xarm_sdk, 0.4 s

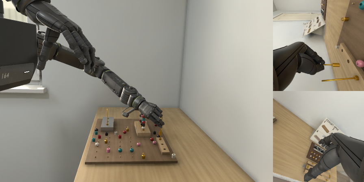R 435 -309 377, 0 0 -100, 100 0 0, 81, tips 13 -10 103, 18 89 104, 3 90 105, -11 90 102, -24 88 86. L 644 144 109, 78 1 -63, -21 95 -25, 0, tips 12 -33 104, 20 -43 106, 5 -46 104, -8 -34 53, -18 -33 48. Base. Camera 608 -711 416, -8 98 -20, 100 9 3
right.set_servo_cartesian([434.7, -309.0, 377.2, -179.9, -0.1, 90.0])
right.set_gripper_position(850)
right.move_thumb(12.5, -10.4, 103.3)
right.move_index(17.7, 89.0, 104.3)
right.move_middle(3.3, 89.6, 105.3)
right.move_ring(-10.5, 89.9, 102.2)
right.move_little(-23.7, 87.9, 85.8)
left.set_servo_cartesian([643.6, 143.5, 109.2, -158.4, 47.7, -151.1])
left.set_gripper_position(0)
left.move_thumb(12.1, -33.1, 104.3)
left.move_index(20.0, -43.1, 105.8)
left.move_middle(5.4, -45.7, 104.5)
left.move_ring(-8.3, -33.9, 53.2)
left.move_little(-18.2, -32.9, 48.0)
base.move(0.0, 0.0, 0.0)

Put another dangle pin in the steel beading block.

right.set_servo_cartesian([434.2, -308.3, 377.6, -179.9, 0.0, 90.0])
right.move_thumb(12.5, -10.3, 103.3)
right.move_index(17.8, 89.0, 104.3)
left.set_servo_cartesian([568.5, 199.6, 169.8, -163.7, 44.8, -171.1])
left.move_thumb(13.2, -37.2, 103.1)
left.move_index(19.6, -42.2, 105.8)
left.move_middle(5.4, -45.4, 104.3)
left.move_ring(-8.3, -34.0, 53.4)
left.move_little(-18.1, -32.9, 48.4)
base.move(-0.1, 0.0, 0.0)
